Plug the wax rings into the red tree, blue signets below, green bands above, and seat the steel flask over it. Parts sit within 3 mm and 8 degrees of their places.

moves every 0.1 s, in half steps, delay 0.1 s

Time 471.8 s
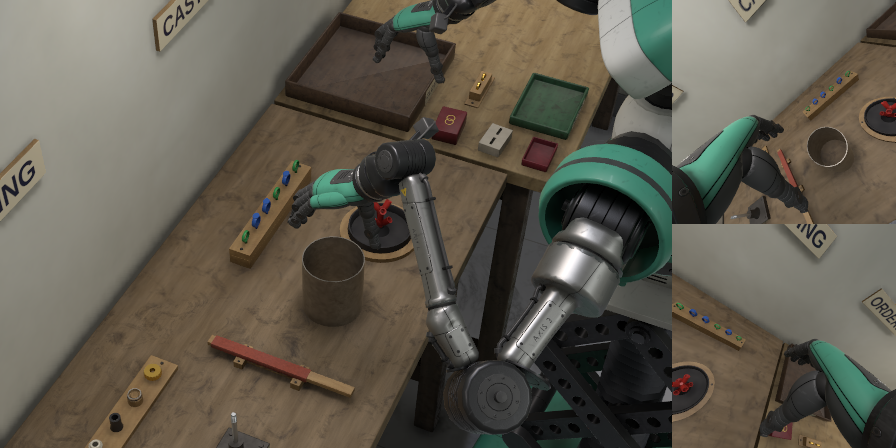C545 R537791636501600501414500551096t515488623i521606624m504606625r487607622l472604602e616774676 L506795542500600500586500450096t515512623i521394624m504394625r487393622l472396602e554796465

hold
R502494500e502488500 L502494500
R502480498e510464501 L502480500e502484502
R502460498e514438499 L502462498e504468502
R502446498502500502500e518424497 L502448498502500502500e504452498
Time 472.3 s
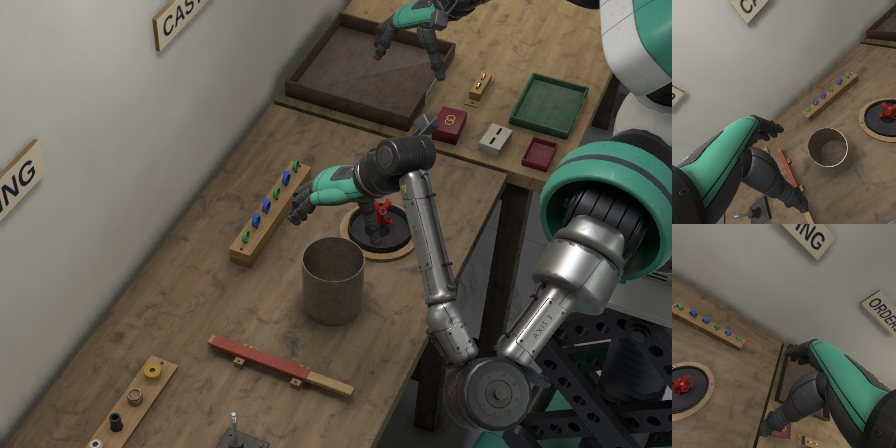C545 R537788636501600501414500551096t515488623i521606624m504606625r487607622l472604602e617771676 L506792542500600500586500450096t515512623i521394624m504394625r487393622l472396602e554795465

R504442498e514426497 L502442498e500444498
R500450500e512438495 L500448500e500448498
R498456502e512444495 L500456502e502452500
R498460502e512446495 L498460502e504454498
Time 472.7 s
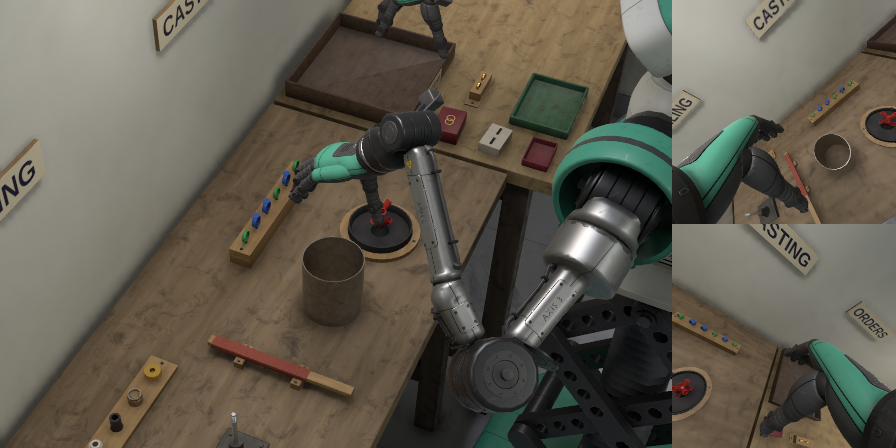C545 R537777636500600502414499551096t515488623i521606624m504606625r487607622l472604602e619756675 L507781541499600500586501450096t515512623i521394624m504394625r487393622l472396602e554784465

R500460502e510448495 L500460500e504454498
R500464500e510452497 L500464500e504458498
R500464500e508452497 L500464500e502460500
R500472500498500500500e508456497 L498472500498500500500e504464500
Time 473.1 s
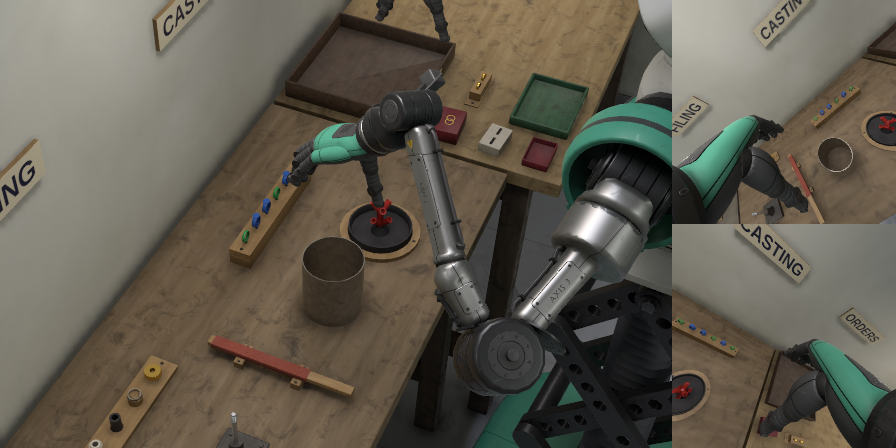C545 R537768636500600501414499551096t515488623i521606624m504606625r487607622l472604602e621745674 L506773542499600500586501450096t515512623i521394624m504394625r487393622l472396602e555774465

R498486502e508466499 L498486500e508476501
hold
L502502502500500498500
hold
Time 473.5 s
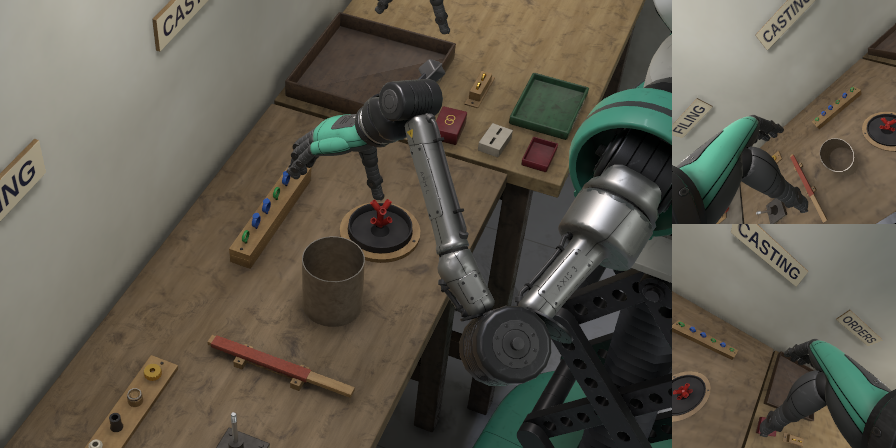C545 R537766636500600501414500551096t515488623i521606624m504606625r487607622l472604602e623738674 L506770542499600499586500450096t515512623i521394624m504394625r487393622l472396602e556769465

hold
hold
R502498498 Lm500503500
Li498500500m500520498r500513502l500503502
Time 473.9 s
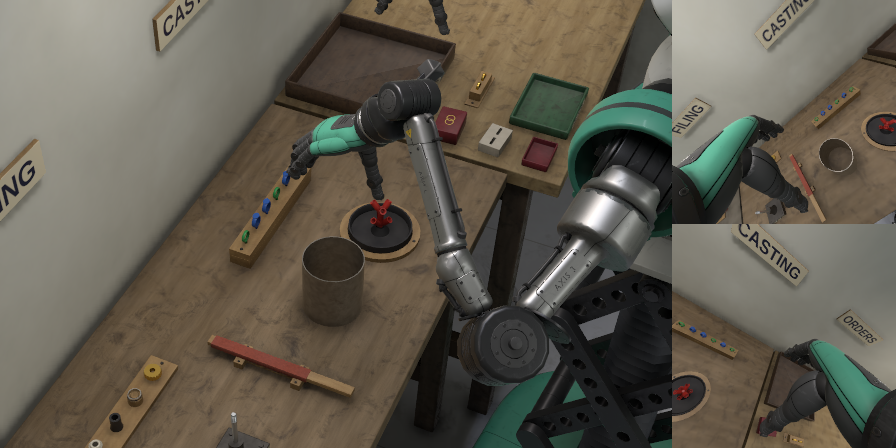C545 R537766636500600501414500551096t515488623i521606624m504606625r487607622l472604602e623738674 L506770542500600499586500450096t515512623i521394624m504394625r487393622l472396602e556769465

Li496500500m500547483r501546492l502524507
Li495500500m502556459r502561468l506556494
Lm502540454r502550450l507561465
Li498500500m502516467r501520456l504538454
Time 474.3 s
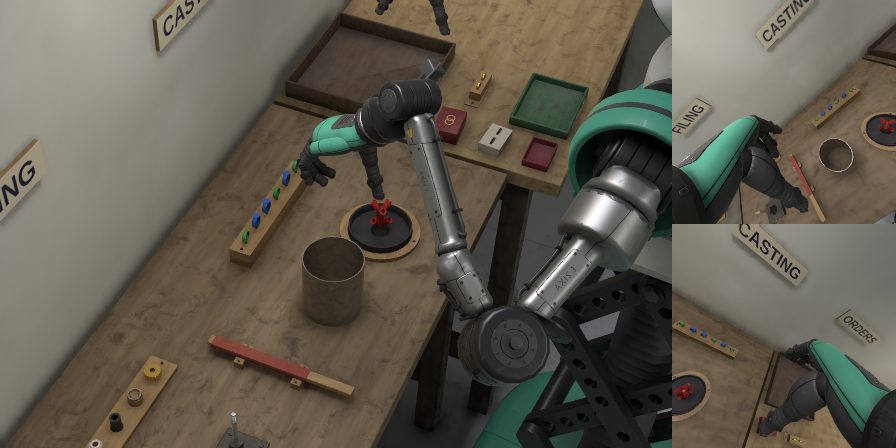C545 R537766636500600501414500551096t515488623i521606624m504606625r487607622l472604602e623738674 L506770542500600499586500450075t515512623i517395624m505449597r488449603l476438605e556769465

Lr501504475l501510464
Lm500500496l500500488
R500498500 Lt500499500i500501500r501501496l501499495
L493510510498500502500t500494501i500507501
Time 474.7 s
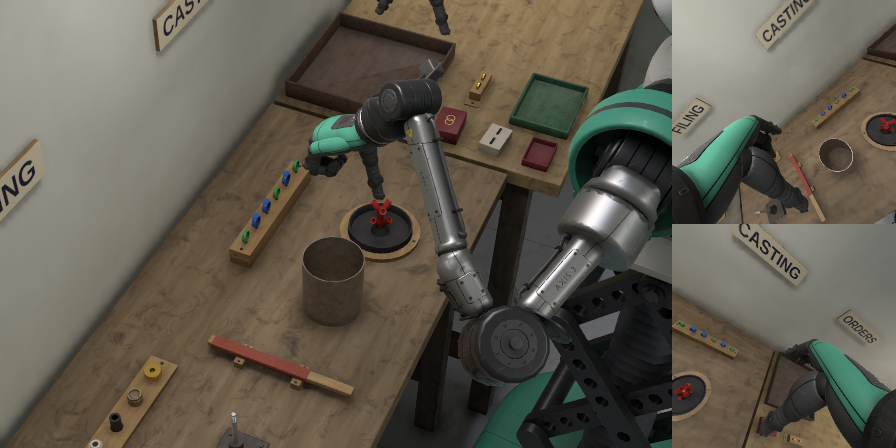C545 R537766636500600501414500551096t515488623i521606624m504606625r487607622l472604602e623738674 L506770542500600499586500450072t515512623i516395624m506456575r490460568l478462562e556769465

L484528525496498504500t500488501i500511501
L473548544494496504500t500485501i500514501
L464562558492496505500t500487500i500514500e467514542
L459570565490496505500t500488500i500513500
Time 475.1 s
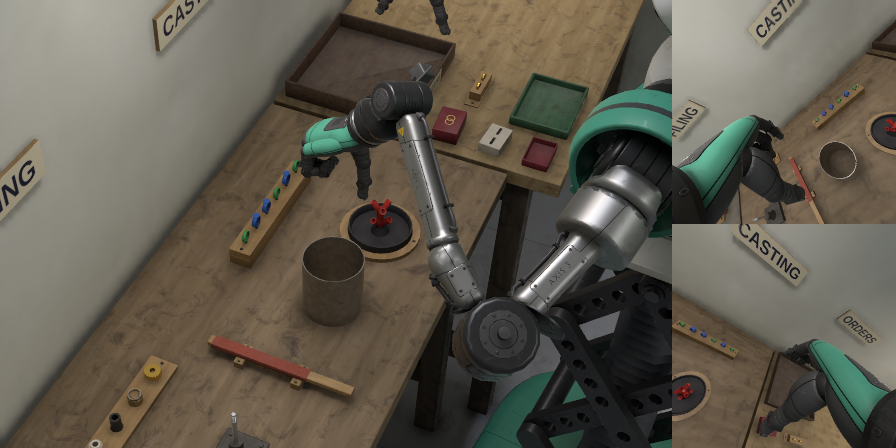C545 R537766636500600501414500551096t515488623i521606624m504606625r487607622l472604602e623738674 L502777548498600496587500451051t515499624i516409625m506456575r490460566l479461560e553768466

L459572569490496505500t500486500i500513500
L459572569489494507500t500486500i500513500
L459574569489494507500t500489500i500512500
L459574569489496507500t500491500i500512500
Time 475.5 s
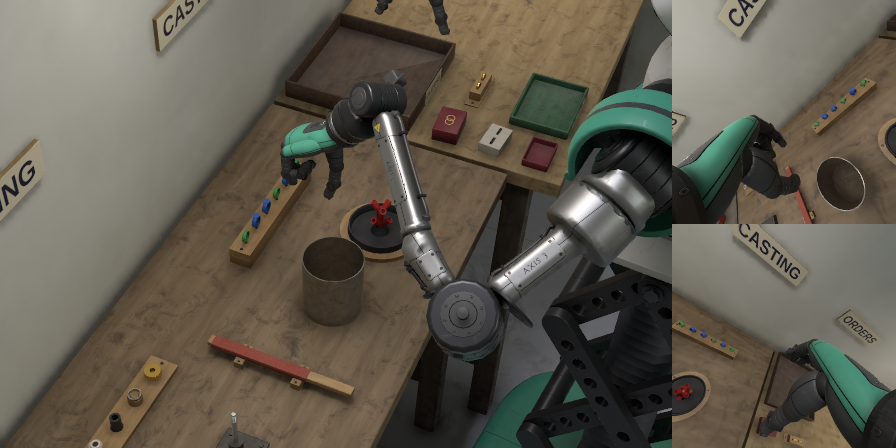C545 R537766636500600501414500551096t515488623i521606624m504606625r487607622l472604602e623738674 L494793562495599487589499454027t515483624i516425625m506456575r490460566l479461560e547776480

L459574569489496507500t500492500i499504500
L459574569489496507500t500492500i499504500
L459574569489494507500t500496499i500507499m500500499l500500499
L459574569489494507500t500501500i500501500
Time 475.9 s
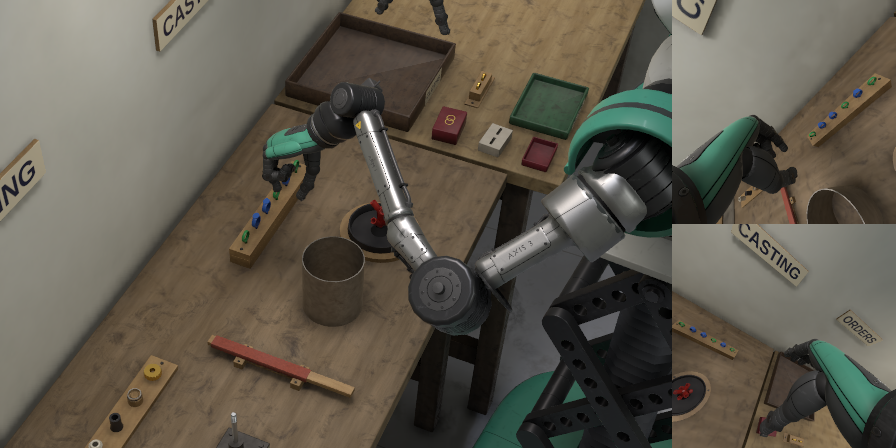C545 R537766636500600501414500551096t515488623i521606624m504606625r487607622l472604602e623738674 L485808576491597479590499457014t515473624i515433625m506456575r490460566l479461560e543782497

L459574569489496507500t500499500i500501500
L459574565489496507500t501484496i502514496m500500499r500499498l500500499
L462570559491496507500t500498500i500501500m500500501r500499500l500500501
L469558546t501492498i501508498m500500499r500500499l500500499
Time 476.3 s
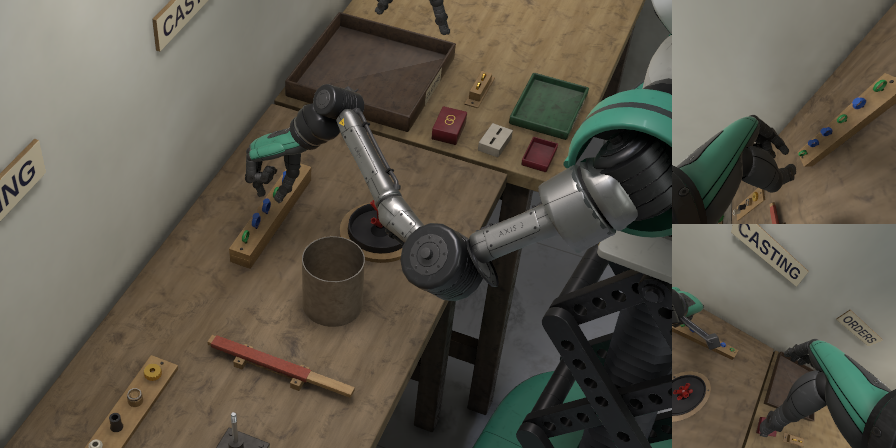C545 R537766636500600501414500551096t515488623i521606624m504606625r487607622l472604602e623738674 L476823589488595470592499460001t516466623i516442624m506456573r490460565l479461559e542785515

L474542528498498502500t499507502i498492502m500500501r500500501l500500501
L483526513i499495501
L492516503500500502500
L496506502
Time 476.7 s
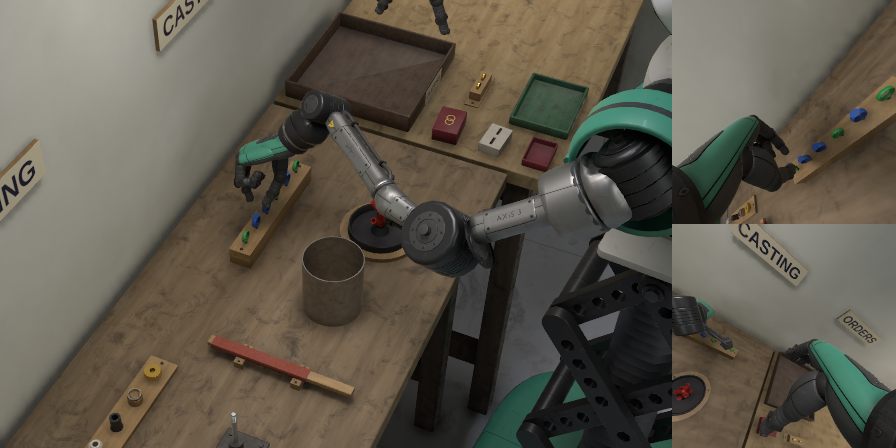C545 R537766636500600501414500551096t515488623i521606624m504606625r487607622l472604602e623738674 L472831595487594468592500461008t515470624i515437625m506456574r490460566l478461560e543785526

hold
hold
hold
L498520496
L496540494
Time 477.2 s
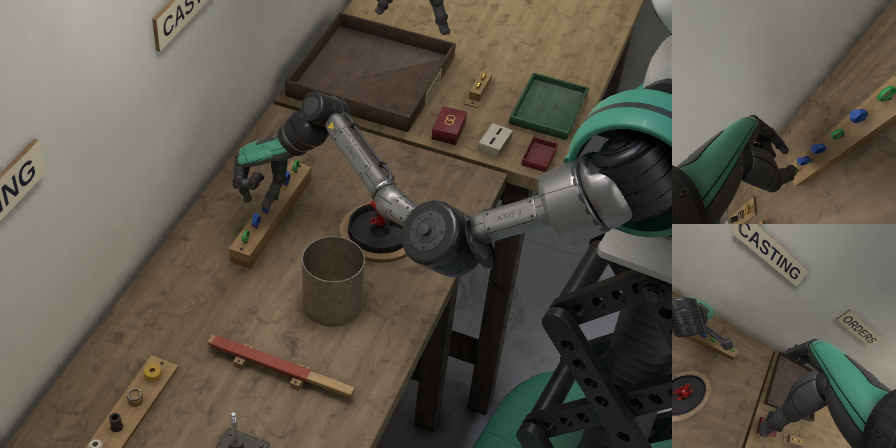C545 R537766636500600501414500551096t515488623i521606624m504606625r487607622l472604602e623738674 L471831595486594469592501461010t515471624i515437625m506456574r490459566l478461560e543785526

L496548494
L498540498
L500524500
hold
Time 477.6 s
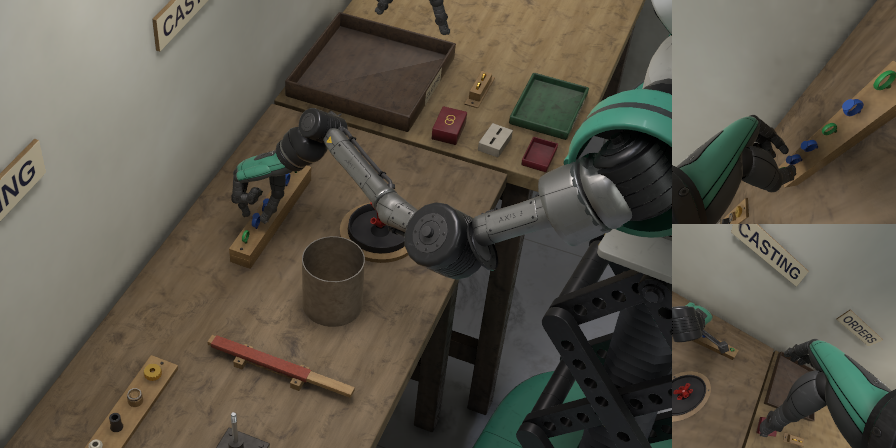C545 R537766636500600501414500551096t515488623i521606624m504606625r487607622l472604602e623738674 L470840594486594468592500461010t515471624i515437625m506456574r490459566l478461560e545787527

L500500500
Lt500497500i500501500
Lt500494500i500504500
hold
Lt500495500i500504500
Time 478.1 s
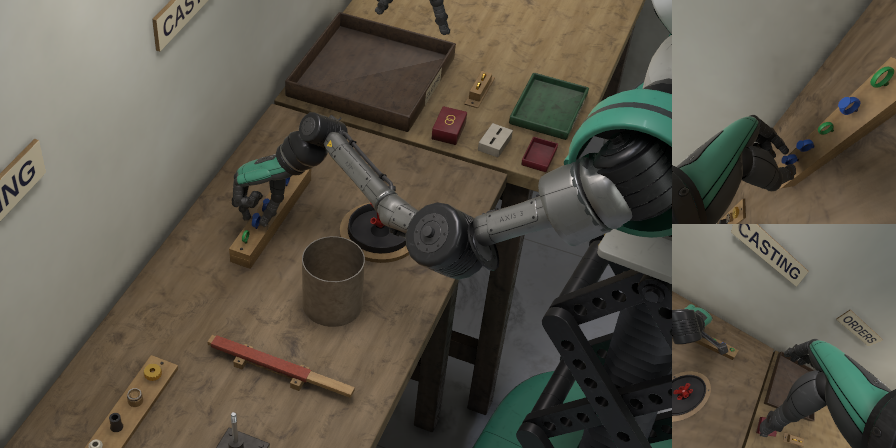C545 R537766636500600501414500551096t515488623i521606624m504606625r487607622l472604602e623738674 L470841594486594469592501461007t515469624i515438625m506456574r490459566l478461560e545787527

Lt500496500i500504500
Lt500496500i500504500
Lt500495500i500504500
Lt500495500i500504500
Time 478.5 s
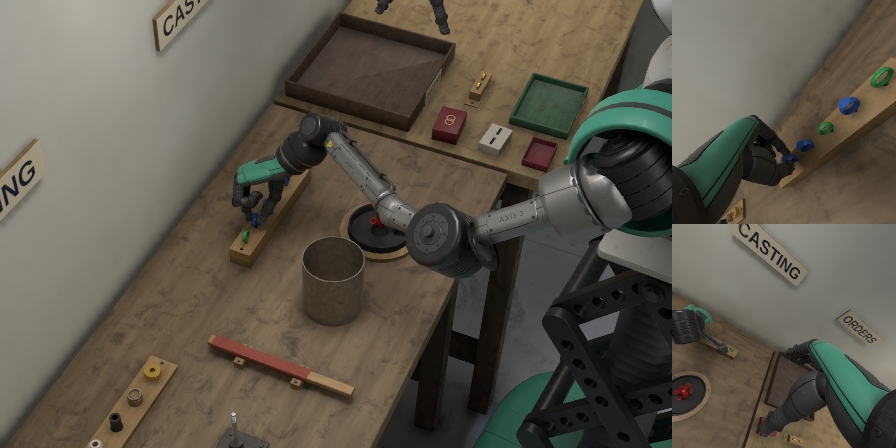C545 R537766636500600501414500551096t515488623i521606624m504606625r487607622l472604602e623738674 L470841594486594469592501461000t515463625i516443625m506456574r490459566l478461560e545787527

Lt500501500i500504500
Li501505500
Lt501493498i501504499m500500499r500500499l501500499
Lt501488497i501507497m500500497r500500497l501500497
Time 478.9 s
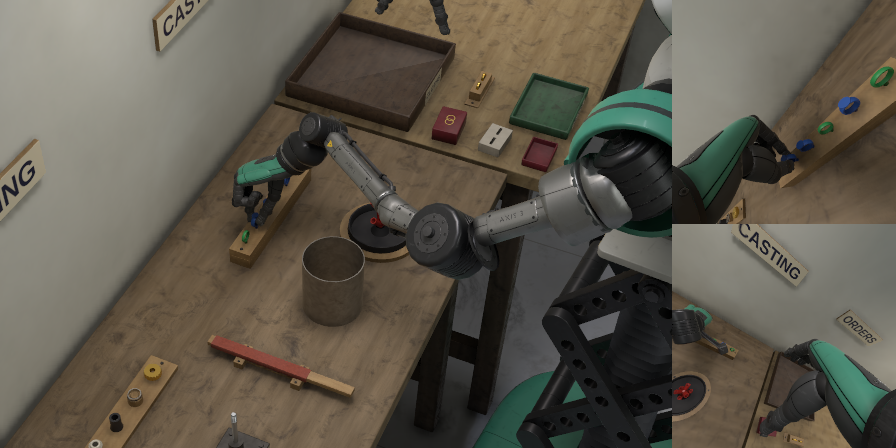C545 R537766636500600501414500551096t515488623i521606624m504606625r487607622l472604602e623738674 L470841594486594469592501461000t515463625i516446626m506456574r490459566l478461560e545787527

L500496500
L500480500t501493498i501504498m500500497r500500497
L504464500502500498500t500496499i500503499m500500497r500500497l500500498
L516458499506502494500m500500497l500500498e492492475
